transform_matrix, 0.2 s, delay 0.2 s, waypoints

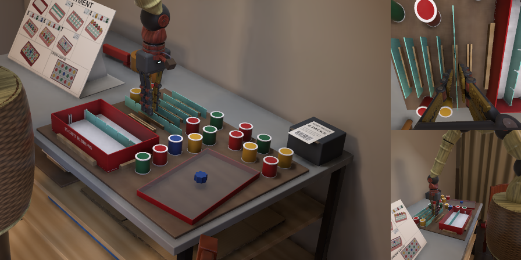R 601 -98 58, -1 0 -100, -99 13 1, 16. Base. Camera -626 -1236 913, 69 54 -49, 64 -76 7
matrix: -0.135 -0.991 -0.008 0.601 -0.991 0.135 0.004 -0.098 -0.003 0.009 -1.000 0.058; gripper: 0.016
base: 0.000 0.000 0.000

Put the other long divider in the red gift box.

matrix: -0.137 -0.991 -0.006 0.600 -0.991 0.137 0.001 -0.099 0.000 0.006 -1.000 0.047; gripper: 0.000
